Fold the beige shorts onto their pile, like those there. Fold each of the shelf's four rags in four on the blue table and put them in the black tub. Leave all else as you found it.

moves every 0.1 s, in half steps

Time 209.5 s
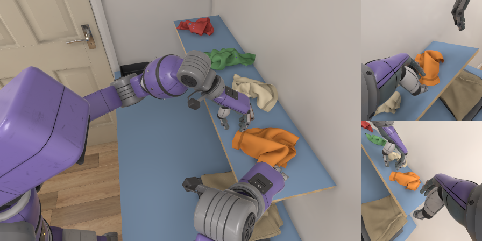C550 R541626305518597518571475566055t514512624i521582625m504582625r487582621e494631225 L538634357509600499401509509029t514475624i522431626m504431626r488430622e456628392

L522514482499484504500i499498499
L522516482500484502500t500501500
L519518483501482504500
L519518483501482504500
L517522485499484504500
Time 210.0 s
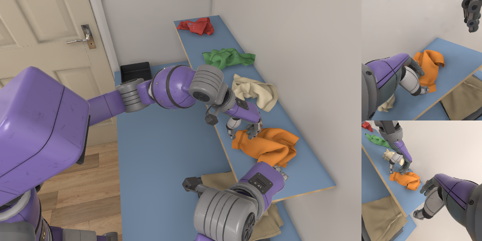C550 R541626305518597518571475566055t514512624i521582625m504582625r487582621e494631225 L544638352504600500400504492034t515478625i521429625m504429626r488428622e462628385

L514526488499486504500
L509526494500490502500
L505526497500494502500
L500520500
L500516500
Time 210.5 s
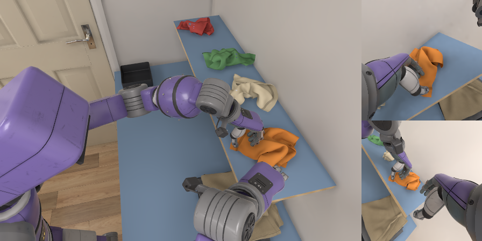C550 R541626305518597518571474566055t514512624i521582625m504582625r487582621e494631225 L546645350502600500401502484034t515478625i521429625m504429626r488428622e463630382

L500508500
L500504500
Lm500499500
hold
Lt500497500i500503500m500503500r500504500
Lt500495500i500505500m500505500r500506500
Li500505500m500505500r500506500
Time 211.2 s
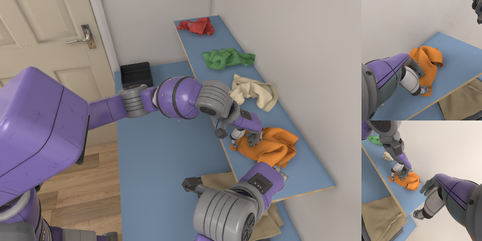C550 R541626305518597518571474566055t514512624i521582625m504582625r487582621e494631225 L546646350502600500401502484028t515476624i521433625m504432626r488433622e463631382

Lt500495500i500505500m500506500r500506500
Lt500495500i500505500m500505500r500506500
Lt500495500i500505500m500506500r500506500
Lt500495500i500505500m500506500r500506499
Lt500495500i500505500m500506500r500506499
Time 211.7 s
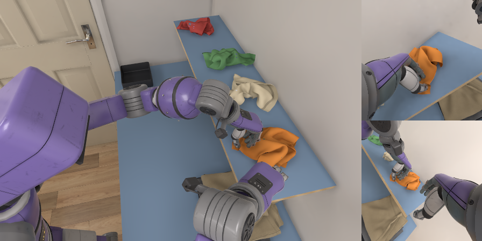C550 R541626305518597518571474566055t514512624i521582625m504582625r487582621e494631225 L546646350502600500401502484014t515470625i521440626m504441626r487442622e463631382

Lt500494500i500505500m500506500r500506500
Lt500494500i500506500m500506500
Lt500494500i500506500m500506500r500505500
Lt501494500i500506500m500506500r500506500
Lt501494499i500506499m500506499r500506500
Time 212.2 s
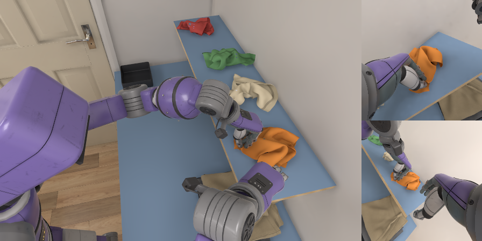C550 R541626305518597518571474566055t514512624i521582625m504582625r487582621e494631225 L546646350502600500401502484000t515462625i521448626m504450626r487450622e463631382

Lt500493499i500506498
Lt500493500
Lt501492497i499505498m500502499
Lt503476490i498514495m501507497
Lt506463479i497522489m502511494
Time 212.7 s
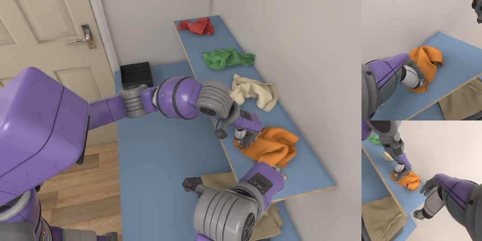C550 R541626305518597518571475566055t514512624i521582625m504582625r487582621e494631225 L546646350502600500401502484000t514456624i520451625m504454625r487453622e463631382

Lt506463477i498523487m502512493
Lt507465479
L500502500t507467480i497523488
hold
hold
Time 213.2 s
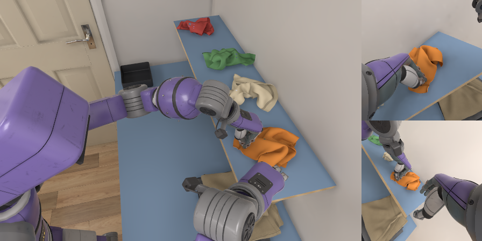C550 R541626305518597518571474566055t514512624i521582625m504582625r487582621e494631225 L546646350502600500401502484000t513453622i521453625m503454624r487453622e463631382

Lt507467480i497523487
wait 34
L502492500
L504484501
L504486501
hold
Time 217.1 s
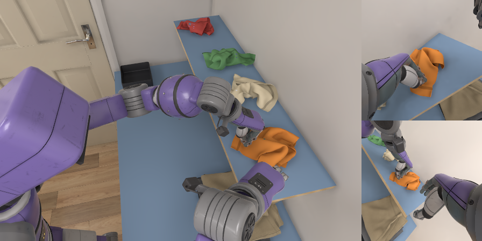C550 R541626305518597518571474566055t514512624i521582625m504582625r487582621e494631225 L546644350502600500401502484000t513453622i521453625m503454625r487453622e464630381

hold
Lt502503501i500498500m501496500r500496500
Lt501504501i501497501m500495501
Lt501506501i501497501m500495501r500495500
Lt500513502i501492502m499489502r500491501
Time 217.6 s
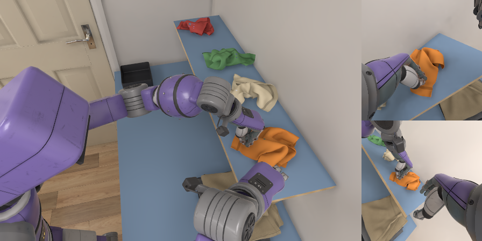C550 R541626305518597518571474566055t514512624i521582625m504582625r487582621e494631225 L546644350502600500401502484000t514456623i523447626m503450625r487448622e464629381

Lt499523501i501482501m498481502r500480501
Lt500525500i501478500m500481500r500478500
Li499482499m501486499r500485499
Lt501508500i498491499m501490499r500492499
hold
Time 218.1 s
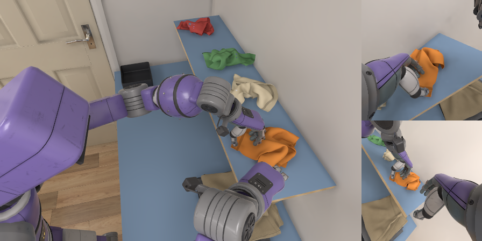C550 R541626305518597518571474566055t514512624i521582625m504582625r487582621e494631225 L546644350502600500401502484042t514482624i522424626m503426625r487425622e464630381

Li499500499
Li499501499m501499500
Lm501500500
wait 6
L500504500
L500508500
L500508500
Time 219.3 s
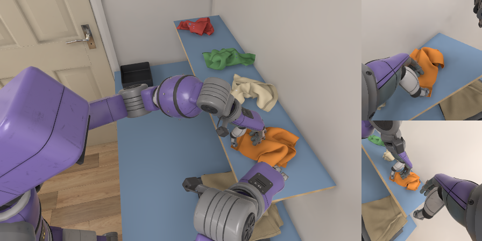C550 R541626305518597518571474566055t514512624i521582625m504582625r487582621e494631225 L546645350502600500401502484043t514482624i521425625m504424625r487424622e463630381

hold
hold
hold
L500502500
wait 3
Lr500504500
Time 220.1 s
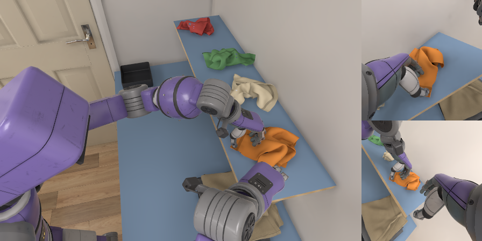C550 R541626305518597518571474566055t514512624i521582625m504582625r487582621e494631225 L546645350502600500401502484043t514482624i521425625m504424625r487424622e463630381

Lt501491499i500505499m500503499r500506500
Lt501498500i500502500m500503500r500502500
Lt501493500i500504500m500502500r500503500
Lt501483497i500510499m500506499r500503500
Lt500498500i500501500m500501500r500501500
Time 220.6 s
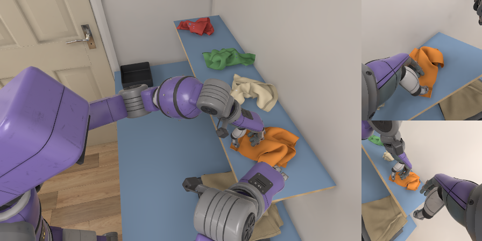C550 R541626305518597518571474566055t514512624i521582625m504582625r487582621e494631225 L546645350502600500401502484028t516473623i521431625m504428625r487430622e463630381

Lt499506501i500497500r500497500
Lt499511502
Lr500498500
hold
hold
Lt500498500i500499500r500504500
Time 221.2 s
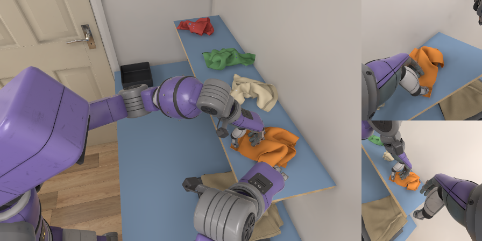C550 R541626305518597518571474566055t514512624i521582625m504582625r487582621e494631225 L546645350502600500401502484035t515478624i521428625m504428625r487427622e463630381

Lt501491499i500503500m500502500r500506500
Lt500497500i500501500r500502500
Lt500496499i500501500r500502500
Lt500503500i500501500m500501500r500498500
Lr500499500
hold
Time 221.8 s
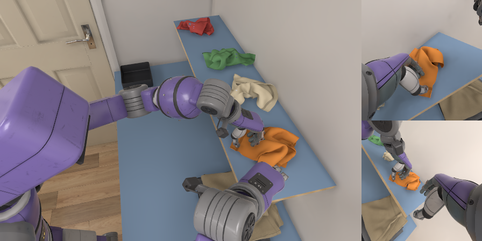C550 R541626305518597518571474566055t514512624i521582625m504582625r487582621e494631225 L546645350502600500401502484030t515476624i521430625m504430625r487430622e463630381

hold
Lt500507500i500494500m500493500r500493500
Lt500509500i500491500m500491500r500491500
hold
hold
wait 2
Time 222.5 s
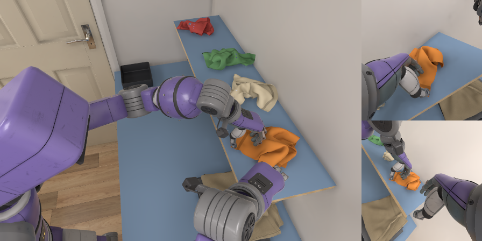C550 R541626305518597518571474566055t514512624i521582625m504582625r487582621e494631225 L546645350502600500401502484048t515484624i521422625m504422625r487421622e463630381

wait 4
L494502499
L488504498
hold
hold
hold
Lt500495500i500505500m500505500r500505500
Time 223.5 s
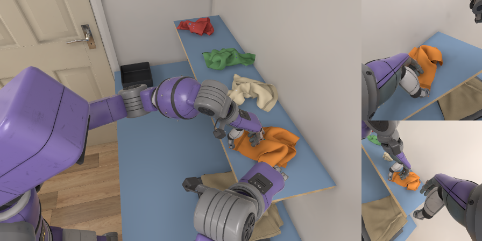C550 R541626305518597518571474566055t514512624i521582625m504582625r487582621e494631225 L545646350502600500401502484048t515484624i521421625m504422625r487421622e463631382

hold
hold
Lt501486498i500506499m500503499r500504500
Lt502473493i500514497m500507498r500504500
Lt502473492i500515497m500508498r500504500
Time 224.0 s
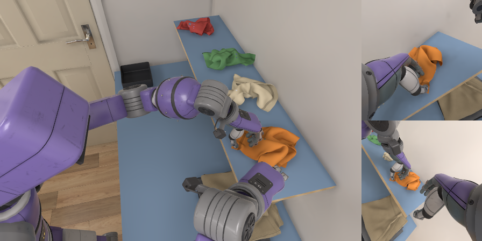C550 R541626305518597518571474566055t514512624i521582625m504582625r487582621e494631225 L545646350502600500401502484023t516468622i521432624m504429624r487428622e463631382

Lt501487496i500508498m500506499r500505500
Lt500502502i500501501r500506500
Lt499508504i500498501m500501501r500506500
Lt499509504i500497502r500505500
Lt499507503m500501501r500504500
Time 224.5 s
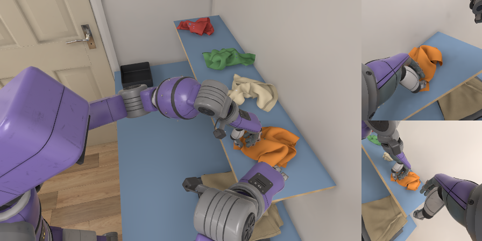C550 R541626305518597518571474566055t514512624i521582625m504582625r487582621e494631225 L545646350502600500401502484010t516461621i521438624m504435624r487437622e463631382

Lt499506502i500498501
Lm500500501
Lt500504501i500499501r500499500
Lt500505501i500498501m500498501r500496500
Lt500506501i500497500m500498500r500494500
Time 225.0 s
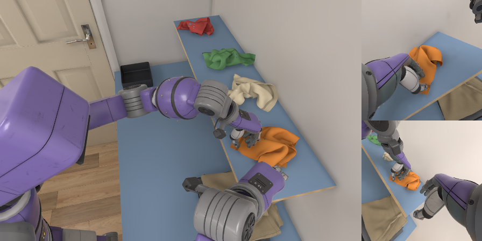C550 R541626305518597518571474566055t514512624i521582625m504582625r487582621e494631225 L545646350502600500401502484020t515469624i521435625m504434625r487436622e463631382

Lt500505501i500498500r500495500
Lt500504501
Lt500503500
Lt500503500
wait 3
L504496501t500508500i500494500m500494500r500494500
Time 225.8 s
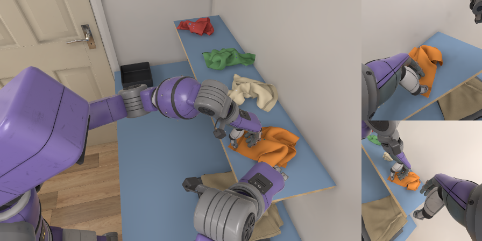C550 R541626305518597518571474566055t514512624i521582625m504582625r487582621e494631225 L545646350502600500401502484027t515475624i521433625m504433625r487432622e463631382

L508492501t500515500i500488500m500488500r500488500
L506492499t500512500m500489500
Lt500505500i500493500
hold
hold
Lt500499500
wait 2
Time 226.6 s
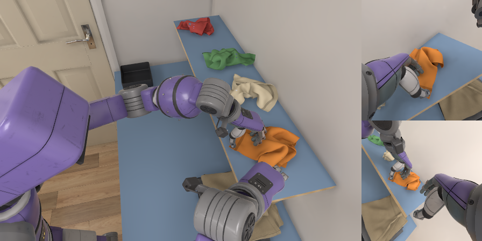C550 R541626305518597518571474566055t514512624i521582625m504582625r487582621e494631225 L546644350502600500401502484050t515486624i521421625m504421625r487421622e463630381

L500506502
L500512502
hold
hold
L502502498
hold
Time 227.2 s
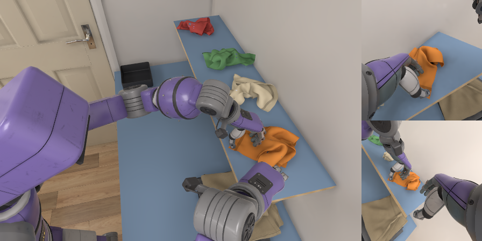C550 R541626305518597518571474566055t514512624i521582625m504582625r487582621e494631225 L546646350502600500401502484050t515486624i521421625m504421625r487421622e463631382

hold
L500502500
Lt501493500i500507500m500506500r500506500
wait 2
Lm500502500
hold
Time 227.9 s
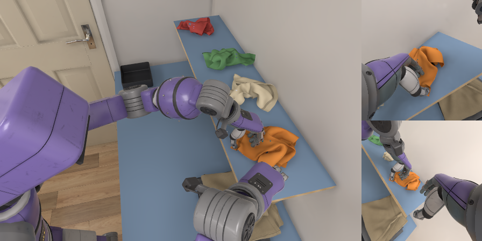C550 R541626305518597518571474566055t514512624i521582625m504582625r487582621e494631225 L546646350502600500401502484038t515480624i521427625m504427625r487426622e463631382

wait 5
Lt502490500i500509500m500509500r500510500
hold
hold
hold
hold
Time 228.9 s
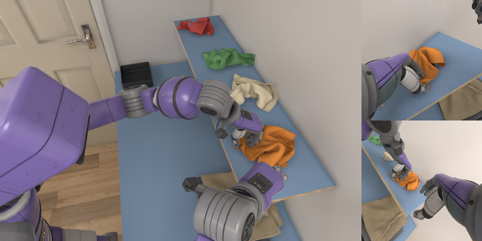C550 R541626305518597518571474566055t514512624i521582625m504582625r487582621e494631225 L546646350502600500401502484020t517471624i521436625m504436625r487436622e463631382

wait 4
Lt501491500i500508500m500508500r500508500
hold
hold
Lt500497500
hold
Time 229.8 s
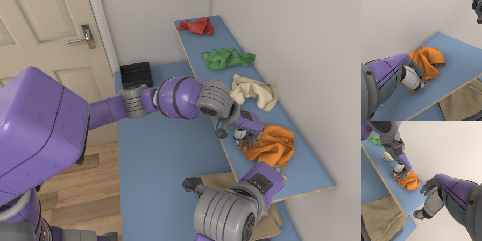C550 R541626305518597518571474566055t514512624i521582625m504582625r487582621e494631225 L546646350502600500401502484004t518463625i521444626m504444625r487444622e463631382

hold
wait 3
Lt502487495i500509496m500511493r502510494
hold
Lt502489496i500508496m501509493r501509494
Li499509495m501506494r500505495
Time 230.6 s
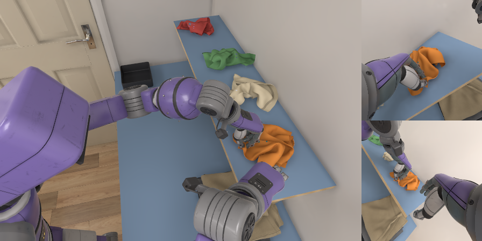C550 R541626305518597518571474566055t514512624i521582625m504582625r487582621e494631225 L546646350502600500401502484000t519460624i522445624m504452619r489455615e463631382

Lm501505494r500504495
Li499510495
Li499511494
hold
Li499512494
Li499512494
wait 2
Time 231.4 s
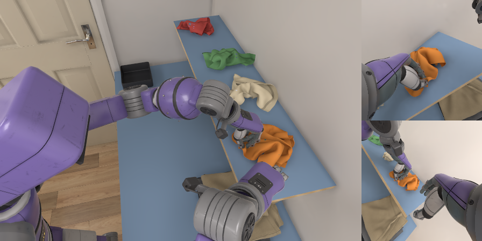C550 R541626305518597518571474566055t514512624i521582625m504582625r487582621e494631225 L546646350502600500401502484000t520460624i522446623m505456615r489458611e463631382

L498494502500502500500
L496486501500506498500
L493476503501508496500i498512494
L491472506501510494500
L488468510501514494500e486486522
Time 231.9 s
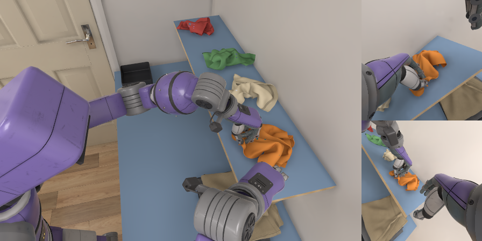C550 R541626305518597518571474566055t514512624i521582625m504582625r487582621e494631225 L544641351505600500401505491000t519460624i521446623m505456614r489458611e462630384

L485470514499518494500
L483472517499520496500
L482476521501520496500
L482478521501520496500
L482486521498516498500
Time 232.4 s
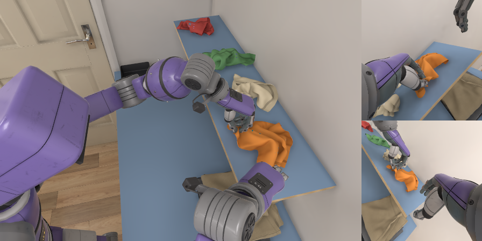C550 R541626305518597518571474566055t514512624i521582625m504582625r487582621e494631225 L540634356510600499401510510000t519460624i521446623m505456614r489458611e457628390

L484492519498512498500
L489496514500510498500
L495498507500506500500
hold
hold
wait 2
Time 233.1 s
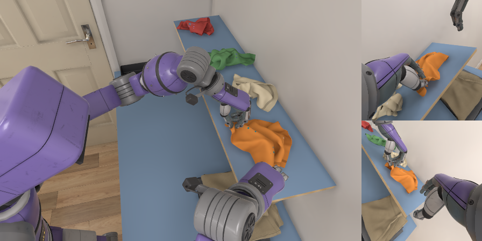C550 R541626305518597518571474566055t514512624i521582625m504582625r487582621e494631225 L538633359510599498402511516000t519460624i521446623m505456614r489458611e454629393

R500500502t501502500i500499500r500499500 L500500502
R499500504500496500500t501506500i500495500m500495500r500495500 L495500507500504500500
R500502508498494502500t500506500 L489500514500508500500
R502502513498494502500i500495500m500495500r500495500 L482500521500512500500
R503502517497492504500t500503500i500498500m500499500 L476502528500514500500
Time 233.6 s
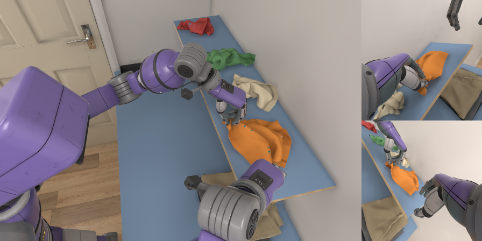C550 R541626308517597517568476569044t515518624i521576625m504577625r487577621e495631227 L535633362510599498403511522000t519460624i521446623m505456614r489458611e452629396

R502504521495490503500t501512498i500493499m500497499 L474502532500516500500
R504504521495490503500t500502500i500498500m500499500 L473500534500518500500
R504506521495488503500t500498500i500501500 L473500536500516500500
R504506523495488505500m500500501 L475500538500516500500
R505506525495490503500 L475502536500514502500
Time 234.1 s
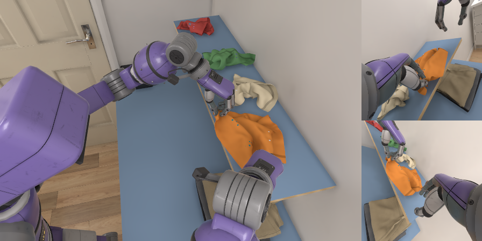C550 R542628313511598514562482577041t515519624i521575625m504576625r487576621e496629233 L528633372510599496408511537000t519460624i521446623m505456614r489458611e445631402

R507508526495490503500 L475502538500510502500i499512494
R507510526495488503500t500499500 L475504538500508500500
R507510526495488503500 L477504536500508500500
R507510526495490503500 L479502535500508500500i500512494
R508510524495492503500 L482502533500508500500
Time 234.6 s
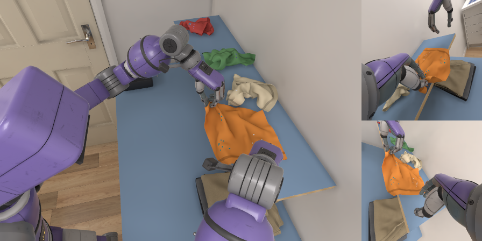C550 R544630320506599510554488583042t515518624i521576625m504576625r487576621e498627241 L521633382510599495411511544000t520460624i521446622m505456614r489458611e438632406

R507510520498494502500 L485504528500506502500
R506508513498496502500 L490504521500504502500
R505504507 L494500509
R502500502500498500500 L498500502
hold
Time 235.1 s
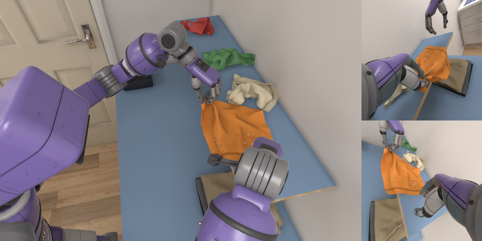C550 R545632323505599509551490585042t515518624i521576625m504576625r487576621e498626245 L519634385509599495412510547000t520460624i521447622m505456614r489458611e436632407

hold
hold
hold
hold
hold
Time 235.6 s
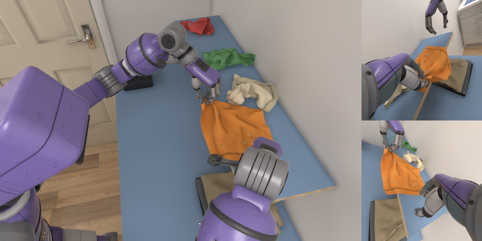C550 R545632323505599509551490585042t515518624i521576625m504576625r487576621e498626245 L519634385509599495412510547000t520460624i521447622m505456614r489458611e436632407

hold
hold
hold
hold
hold
